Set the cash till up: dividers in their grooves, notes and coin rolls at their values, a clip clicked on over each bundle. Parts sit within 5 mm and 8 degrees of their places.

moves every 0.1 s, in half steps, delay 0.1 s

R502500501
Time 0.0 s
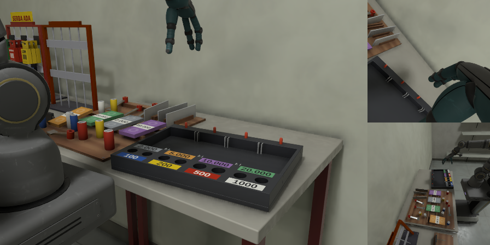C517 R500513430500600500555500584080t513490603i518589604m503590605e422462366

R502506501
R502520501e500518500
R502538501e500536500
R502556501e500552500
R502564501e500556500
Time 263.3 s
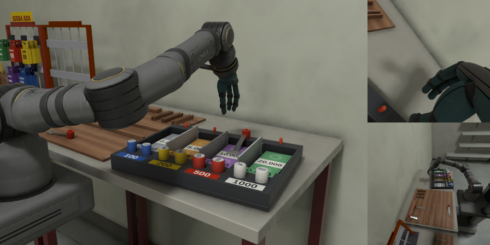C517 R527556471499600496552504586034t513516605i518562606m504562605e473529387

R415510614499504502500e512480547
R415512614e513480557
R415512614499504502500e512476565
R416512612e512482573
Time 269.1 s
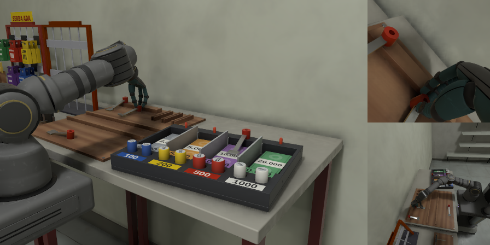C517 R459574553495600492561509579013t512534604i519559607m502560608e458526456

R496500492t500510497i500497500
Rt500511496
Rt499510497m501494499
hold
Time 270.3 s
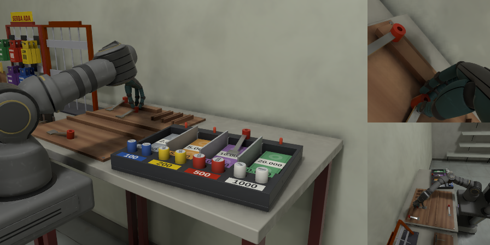C517 R457574549495600492561509579013t511534605i519560607m502561609e461525453

hold
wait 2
Rt499501499i500498500m500496499
Rt501500500i500499500m500499500
Rt500499500i500501500m500501500
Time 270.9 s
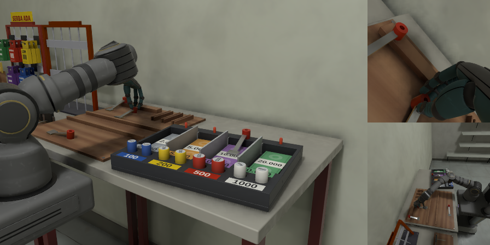C517 R456574548495600492561509579014t511533605i519559608m502561609e461524453

R502502501499496502500t500499500i500502500m500502500
R503502502495492504500t500498500i500503500m500503500
R506504506493488507500t500498500i500504500m500503500
R507504507491486506500t501489499i499505498m501505498
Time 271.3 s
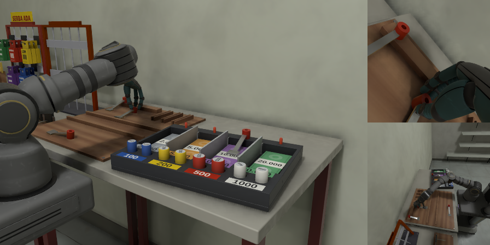C517 R456574549493599490558512581019t511531605i519562608m502564609e460525453

R508506506491486506500t501485500i499505498m501505497
R505504503i499501498m501502497
Rt501492500i499498499m501498498
Rm501495500
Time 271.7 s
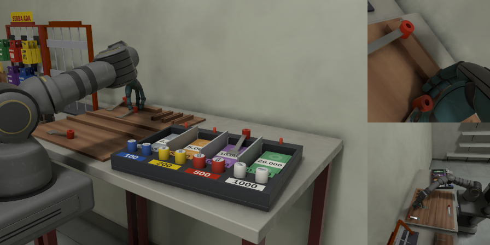C517 R457575549492599485552517584036t512518605i518565605m503567606e459527455

Rm500496500
Ri500499500
hold
Rt501507501i501497501m500496501
Ri501497501
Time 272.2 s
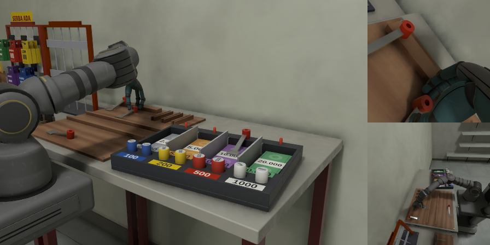C517 R457575549492599485552517583032t512517605i518562605m503562606e459527455

Rt500507500m500496500
Rt501509499i500497500m500495499
Rt501509499i500496500m500494499
Rt501508499i500496500
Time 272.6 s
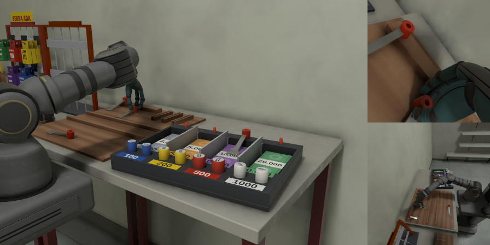C517 R457575549492599485552517583018t514527605i519559606m503557606e459527455

Rt501508499i500496500m500495500
Rt500510498i500496500m500495499
Rt500511497i500495500
Rt499512497i499495499
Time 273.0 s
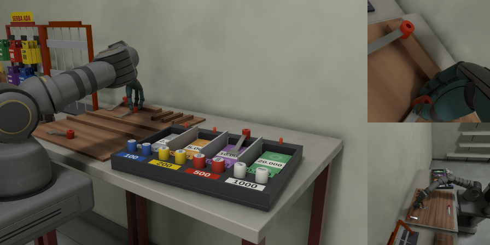C517 R457575549492599485552517584013t514530605i519555607m503556607e459527455

Rt498512496i499494498
hold
Ri500496499m500494498
hold
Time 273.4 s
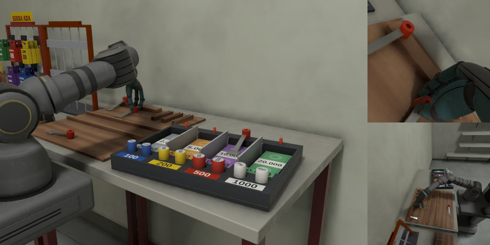C517 R457575549492599485552517583012t513531605i519554606m502557607e459527455

R501496498
R503476499
R506450494e498486496
R523428477e509476479
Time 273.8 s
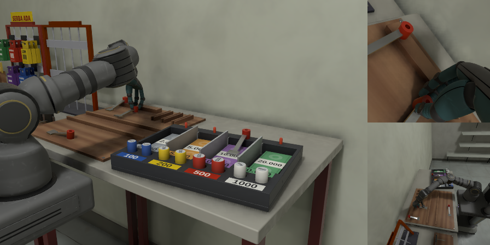C517 R457572549492599485552517583011t513532605i519554606m502557607e459525455

R545422451501500498500e527472456
R569434426
R582450408502500497500
R592468401502502497500e550482399
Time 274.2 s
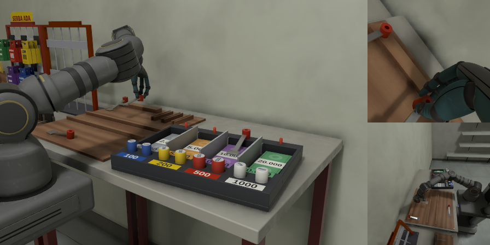C517 R467561540493599486553516584011t513532605i519554606m502557607e465521445

R596480396502502497500e546492394
R597486394502502497500e540500392
R597488394502500497500e532502394
R596488396502500497500e523504397
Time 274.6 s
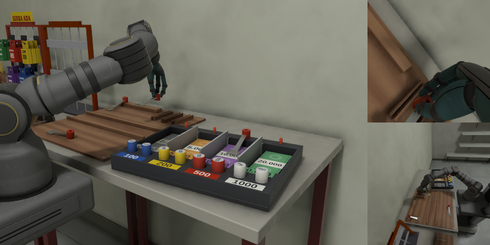C517 R483558522495599488554513583011t513532605i519554606m502557607e473520427

R596490396502500497500e516508400
R596490396502502497500e510510406
R596488396502502497500e505512410
R596488396502502497500e500514416
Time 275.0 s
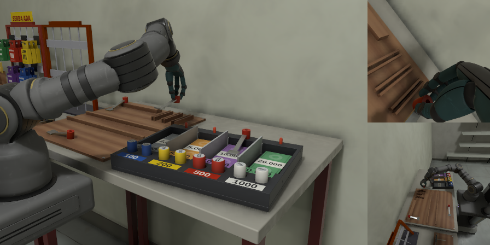C517 R499556505497599490554510584011t513532605i519554606m502557607e475521411

R597490394502502497500e498516424
R597490394501500496500e495518432
R596490396501500496500e492516440
R596490396501500496500e492518447
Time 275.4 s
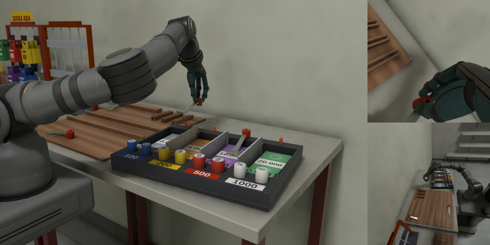C517 R516554488499600492555508583011t513532605i519554606m502557607e475524398

R596490396503502495500e494518455
R596490396e492518461
R596490396503502495500e494516470
R596490396e496514481
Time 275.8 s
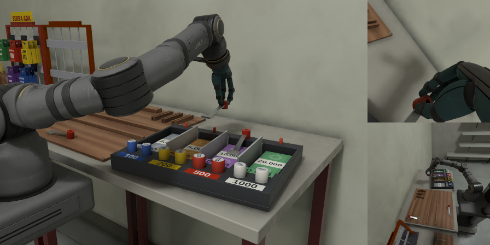C517 R532553471501600494555505583011t513532605i519554606m502557607e474527391

R596490396502502497500e499512490
R596496396502502497500e503512499
R595504397503502495500e504512505
R587522404e507516512
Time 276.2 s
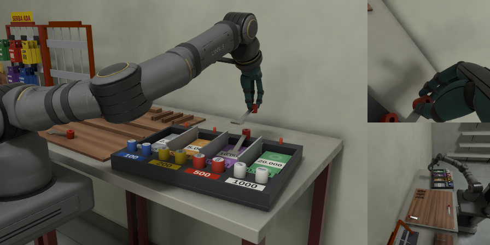C517 R548552453502600496556502583011t513532605i519554606m502557607e474530390

R578540415501500496500e509518516
R553554442e506526509
R528558468499500497500
R509542489
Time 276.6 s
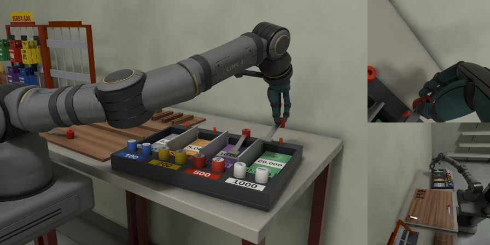C517 R559560442504600497556501583011t513532605i519554606m502557607e475533392

hold
hold
hold
hold
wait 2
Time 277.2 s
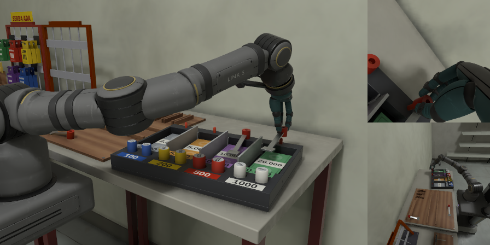C517 R559562442505600497556500583011t513532605i519554606m502557607e475535391

R501500503
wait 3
R499500502500498500500
R496500499503488499500
R494502498506478499500
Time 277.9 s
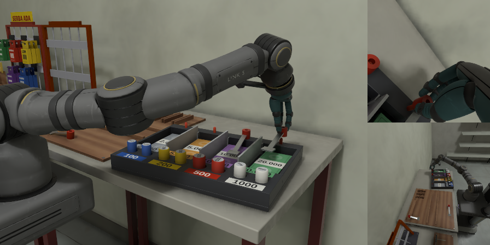C517 R559563442505600497555500584011t513532605i519554606m502557607e475535391

R497504498506480499500
R498508499
R499510502
R499512502
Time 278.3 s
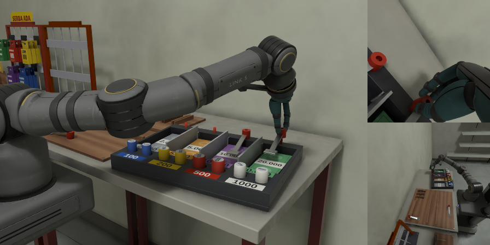C517 R559564442505600500547497588011t513532605i519554606m502557607e475536391

R500512500
R500512500
R500514500
R500512500
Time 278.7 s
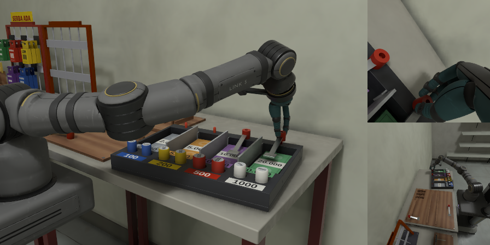C517 R559566442505600500547498588011t513532605i519554606m502557607e475537391

R500508500
R500504500
hold
hold
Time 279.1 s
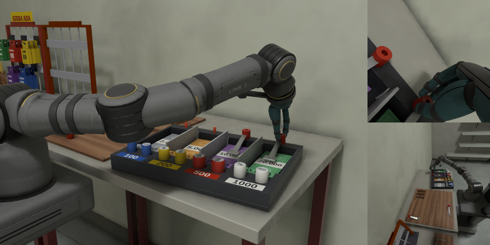C517 R559567442505600500547498588011t513532605i519553606m502557607e475538391

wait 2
R502502501500498500500
R502506501
R500510500
R500512500
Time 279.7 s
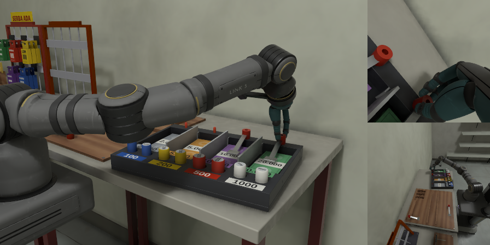C517 R559568442506600500546497589011t513532605i519553606m502557607e475538391

R500516500
R502520501m501494498
R502522501t500508497
R502526501
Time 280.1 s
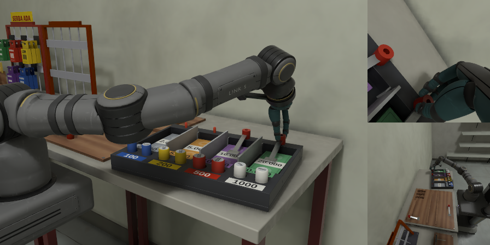C517 R559568442506600500546497589011t513532604i519553606m502558607e475538390

R502530501
R502532501
R503536502t500507498
hold
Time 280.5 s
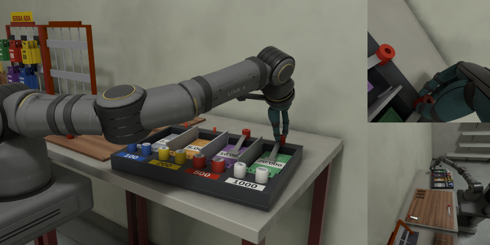C517 R558568441506600500546497588011t512533604i519553606m502558607e475539390

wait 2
R503526502
R503518502
R503508502
R503500502
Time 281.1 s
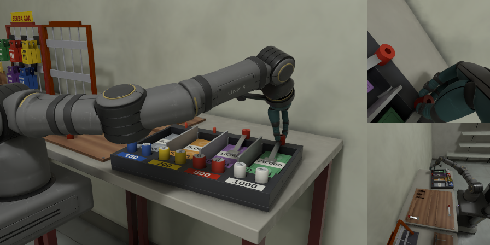C517 R558568442506600500546497588011t512532604i519553606m502558607e475538391

R503496502e501502503
R502494501502500501500e502504504
R502494501
Rt499507498
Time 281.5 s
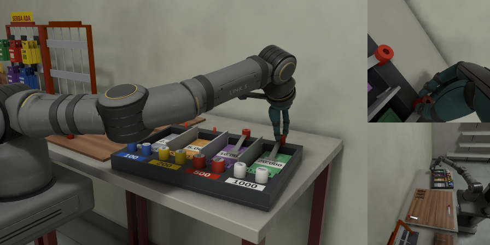C517 R559568442505600500546498589011t513531604i519553606m502557607e475539391

Rm501495498
Rt499507498
Rt499506498
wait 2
R500500500t499503499i500499500m500498499
R500502500t500501500i500501500m500500501
Rt500499500m500501500
R500502500t500498500i500502500m500502500
Rt500498500i500503500m500502499
Rt500497500i500503500m500503500
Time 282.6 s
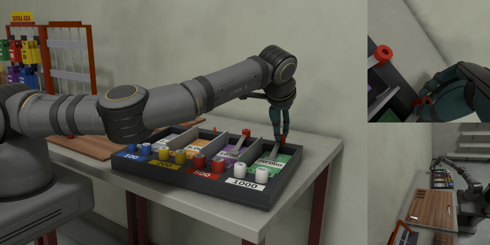C517 R559568442505600500546497589016t513528605i519555606m502559607e475539391

Rt500490499i499508499m501506499
Rm501503499
Rt500493500i499503500m501500499
Ri499500500m501497499
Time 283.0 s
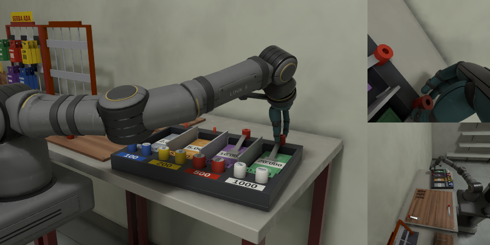C517 R559568442505600500546497589030t513520604i518562605m503563606e475539391

R499492502
R499478502
R499462502i500499500m500499500
R500450500
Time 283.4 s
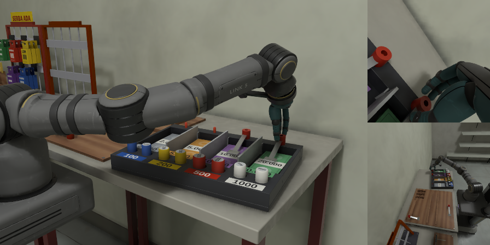C517 R559565442505600501546497589029t513519605i518560605m504560605e475537391

R502454501
R502470501
hold
R499496502
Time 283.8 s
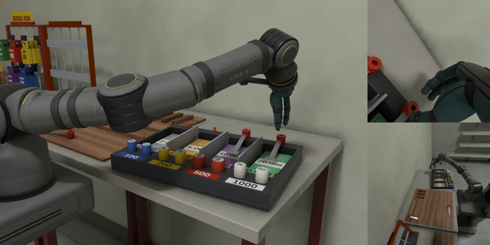C517 R559559442505600500546497589028t513519605i518560605m503560605e476534393

hold
hold
hold
B499507500
B496521500
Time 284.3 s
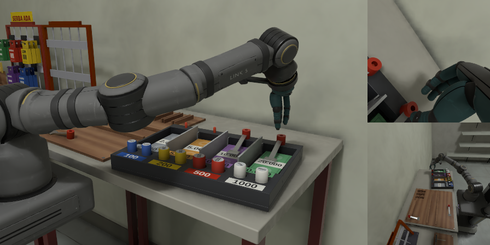C517 R559559442505600501546497589028t513519605i518560605m503560605e475534394

B492537500
B490550501
B488557501
B488558500
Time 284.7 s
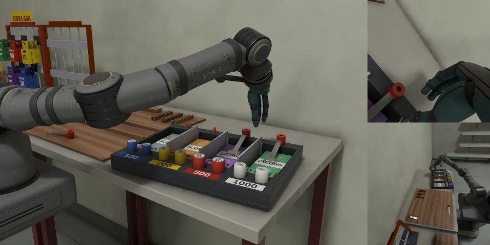C517 R542559451505600500546497589028t513519605i518560605m503560605e458534402

B489554500
B491544500
B494531500
B497514500
